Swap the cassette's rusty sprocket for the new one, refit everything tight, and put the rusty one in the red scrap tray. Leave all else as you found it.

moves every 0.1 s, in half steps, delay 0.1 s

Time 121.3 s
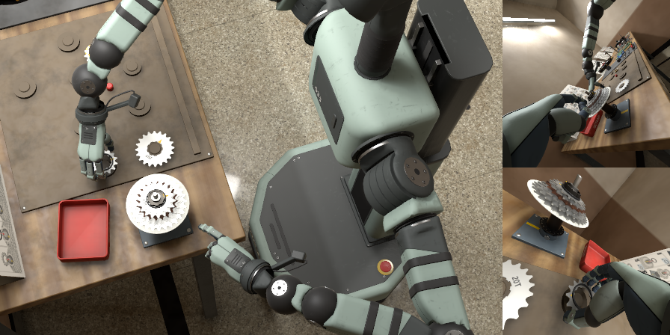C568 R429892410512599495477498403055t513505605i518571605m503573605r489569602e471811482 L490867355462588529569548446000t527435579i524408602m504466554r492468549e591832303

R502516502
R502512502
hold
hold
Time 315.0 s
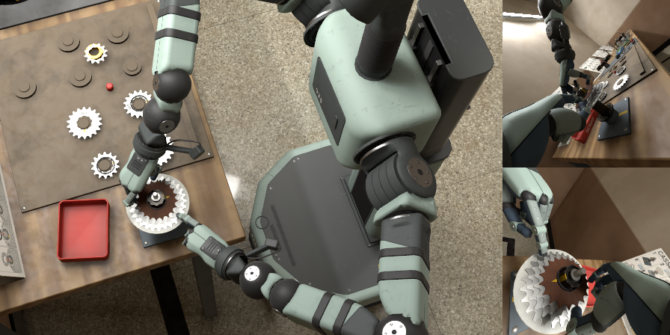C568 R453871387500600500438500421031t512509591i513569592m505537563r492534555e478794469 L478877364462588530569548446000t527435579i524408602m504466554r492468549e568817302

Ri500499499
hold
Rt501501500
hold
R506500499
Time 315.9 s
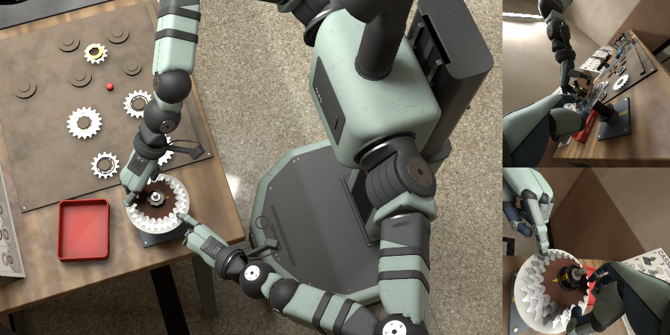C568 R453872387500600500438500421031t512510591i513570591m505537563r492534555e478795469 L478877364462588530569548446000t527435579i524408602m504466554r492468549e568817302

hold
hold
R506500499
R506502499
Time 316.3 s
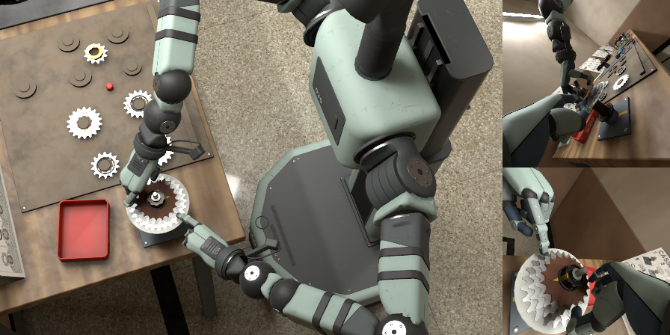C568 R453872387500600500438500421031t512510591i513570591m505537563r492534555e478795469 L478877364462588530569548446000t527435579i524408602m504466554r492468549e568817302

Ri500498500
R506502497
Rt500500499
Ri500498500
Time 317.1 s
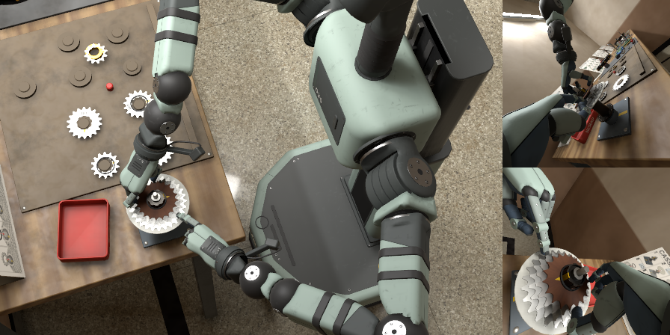C568 R453873387500600500438500421031t512510591i513569591m505537563r492534555e477795469 L478877364462588530569548446000t527435579i524408602m504466554r492468549e568817302

hold
L499498504
R508500497t502499499 L499498504
hold
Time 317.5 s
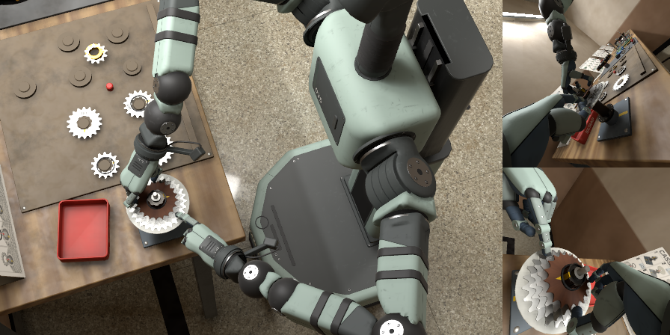C568 R453873387500600500438500421030t512510591i513570591m505537563r492534555e477795469 L478877364462588530569548446000t527435579i524408602m504466554r492468549e566817302

hold
Ri500497500
Ri501497500
Rt503499500
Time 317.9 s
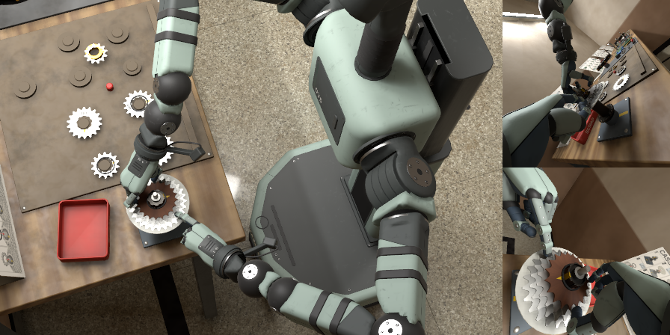C568 R453873387500600500438500421031t512510591i513569592m505537563r492534555e477795469 L478877364462588530569548446000t527435579i524408602m504466554r492468549e566817302

hold
L504498499
hold
hold
L504498499
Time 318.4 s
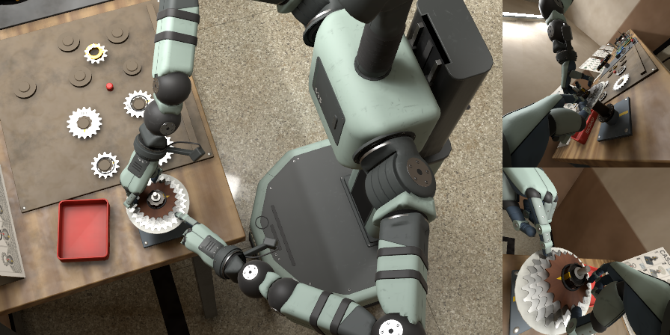C568 R453873387500600500438500421031t513509591i513569592m505537563r492534555e477795469 L478877364462588530569548446000t527435579i524408602m504466554r492468549e567817302

hold
Ri501498499
Rt503500499 L502498502
L501498504
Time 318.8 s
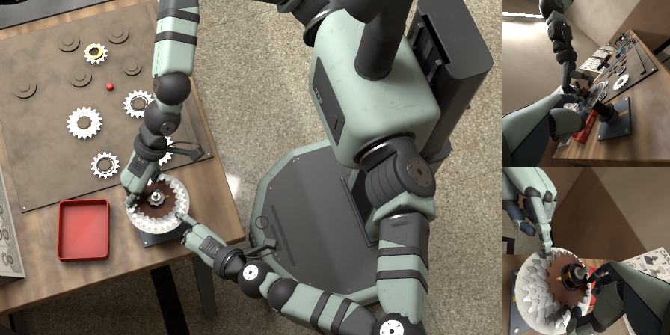C568 R453873387500600500438500421031t513509591i513569592m505537563r492534555e477795469 L478877364462588530569548446000t527435579i524408602m504466554r492468549e567817302

L497498507
L497498505
L499498504
hold
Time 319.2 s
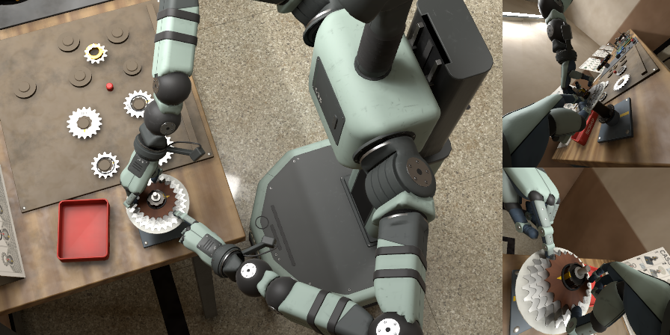C568 R453873387500600500438500421031t513510591i513569591m505537563r492534555e477795469 L477877365462588530569548446000t527435579i524408602m504466554r492468549e565816303

Ri501497499
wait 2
L502500500
L500500502
hold
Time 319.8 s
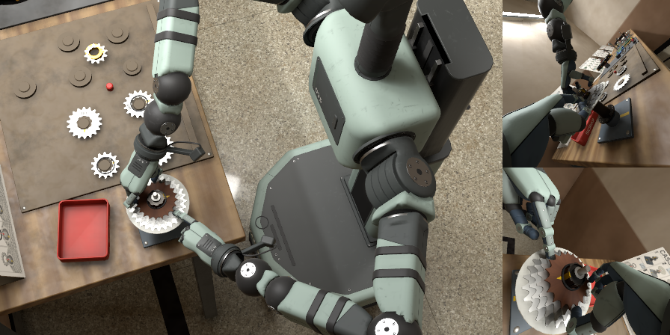C568 R453873387500600500438500421031t513510591i513569591m505537563r492534555e477795469 L476877365462588530569548446000t527435579i524408602m504466554r492468549e565816303

L500498502
hold
hold
Rt503499499
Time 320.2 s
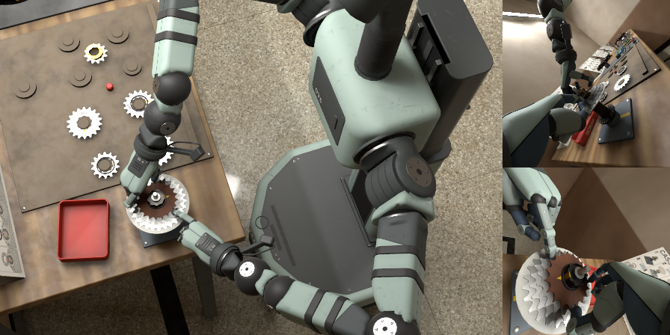C568 R453873387500600500438500421031t513510591i513569591m505537563r492534555e477795469 L476877365462588530569548446000t527435579i524408602m504466554r492468549e564816303

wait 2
R506496499
R504496501i501496499
R502494502 Li500500499
R502492502
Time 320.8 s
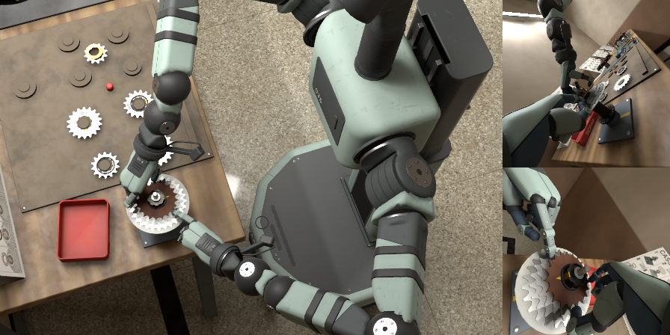C568 R453873387500600500439500421031t513509591i513569591m505537563r492534555e477795469 L476877365462588530569548446000t527435579i524407602m504466554r492468549e564816303

R502490502
R502490502i501497500 Li499501500
hold
Rt501500499 Li500502501
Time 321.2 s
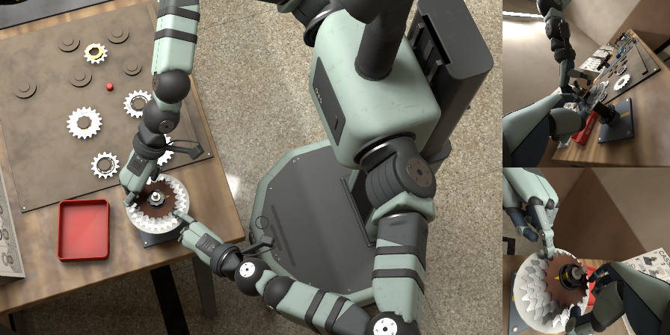C568 R452872387500600500439500421031t514509591i513569591m505537563r492534555e478795469 L476877365462588530569548446000t527435579i524408601m504466554r492468549e564816303

hold
Rt500500499i500497500
hold
R502496502 L502496502
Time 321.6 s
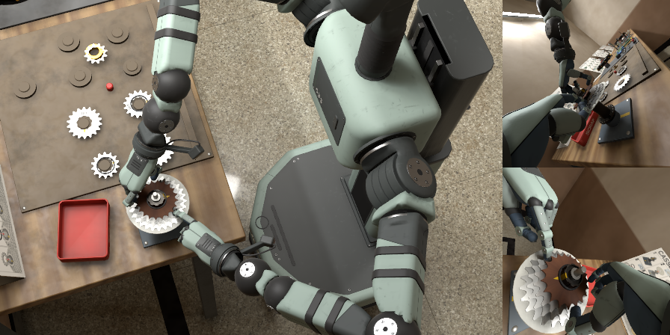C568 R452871387500600500439500421031t514509591i513569592m505537563r492534555e478795469 L476877365462588530569548446000t527435579i524409602m504466554r492468549e564816303

Rt500500499 L502494502
R502494502 L502492502
R501494504 L503492504i500498500
R501494504 L501492504i500499500
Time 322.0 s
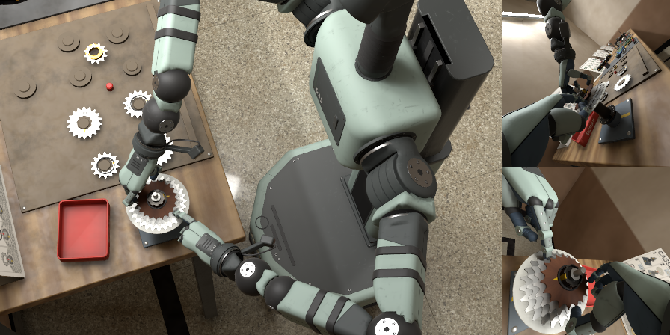C568 R452871387500600500439500421031t513509591i513568592m505537563r492534555e478794470 L476876365462588530569548446000t527435579i524410602m504466554r492468549e565816303

R501494504i500498499 L500496502i500498500
Rt499500499 L500498502i500496499
Ri500499499
R502498502
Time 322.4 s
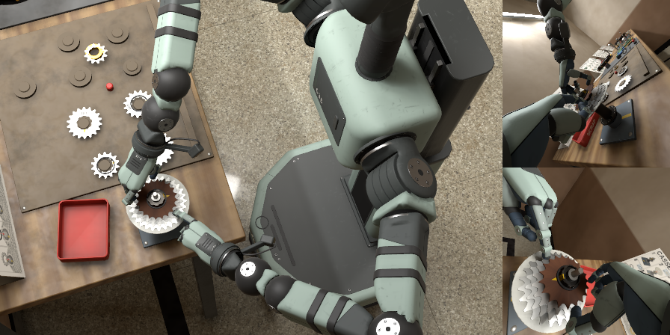C568 R452870387500600500439500421030t513510591i513568591m505537563r492534555e478794470 L476876365462588530569548446000t527435579i524410603m504466554r492468549e565816303

hold
hold
Ri500499500 L501500504502500502500i500496498
L501502504505500505500
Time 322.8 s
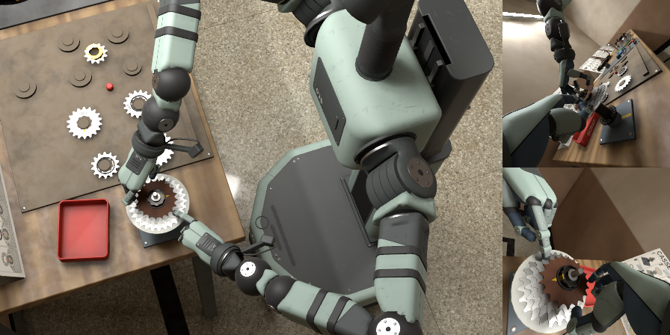C568 R452870387500600500439500421030t512510591i513568591m505537563r492534555e478794470 L476876365462587530569549446000t527435579i524410603m504466554r492468549e565816303

L499502504506500509500
Ri500499500 L499504504508500513500i501494498
Ri500500499 L499506504510498515500i501494497
Ri500501500 L499506504512498514500i501493497
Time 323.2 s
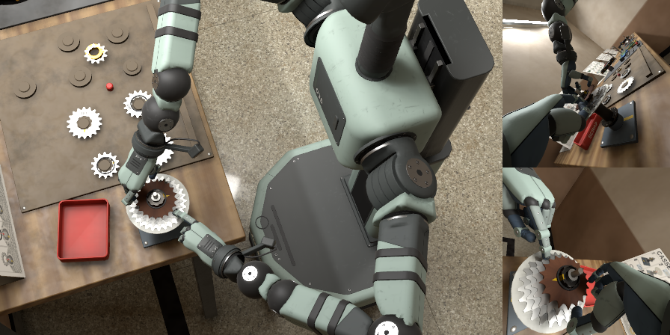C568 R452870387500600500439500421030t512510591i513568591m505537563r492534555e478794470 L476877365457583534566555449000t527435579i524410603m504466554r492468549e565819302

Rt501499499i500501500 L497506505513500516500
Ri500500501 L497506505511500516500
L499508506510500515500i500497499
L499506506510500515500i500499500
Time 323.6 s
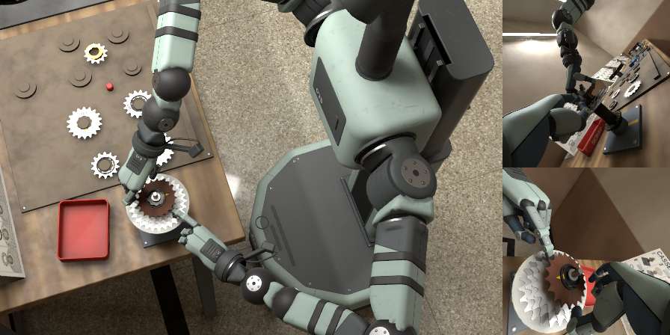C568 R452870387500600500439500421030t513510591i513569591m505537563r492534555e478794470 L475878366446573542558568455000t527435579i525404600m504466554r492468549e563826302

Rt501499500 L499504504508500513500
L499502504506500509500i500501501
Li500502501
hold
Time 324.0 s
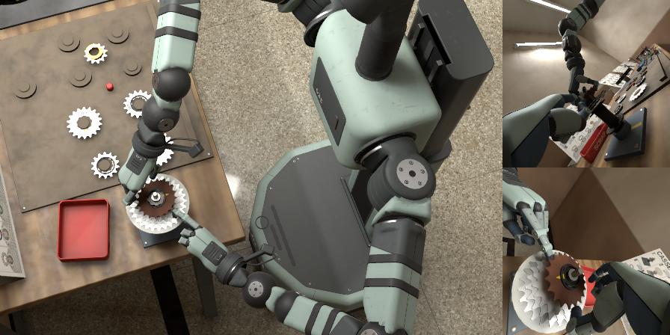C568 R452870387500600500439500421031t513509591i513569592m505537563r492534555e478794470 L474879367441567545553575459000t527435579i525404601m504466554r492468549e562829302

Li500503501
hold
hold
Rt500500499
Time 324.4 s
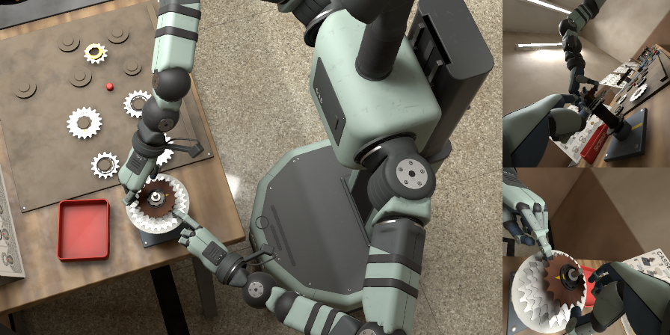C568 R452870387500600500439500421031t513509591i513569592m505537563r492534555e478794470 L474879367441566546552575459000t527435579i525407602m504466554r492468549e561829302

L501498504
hold
Rt499500500 L501498504
hold
Li499500500
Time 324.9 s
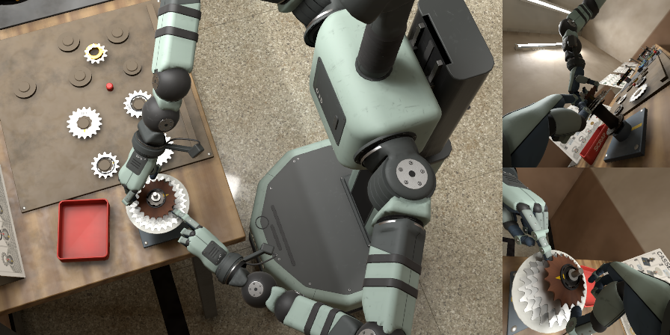C568 R452870387500600500439500421031t513509591i513569592m505537563r492534555e478794470 L474879367441566546552575459000t527435579i524408602m504466554r492468549e561829302

hold
R501498504500502500500
R501498504500506500500
R501498504500510500500 Li500499499
R501500504500512500500
R501502504500510500500
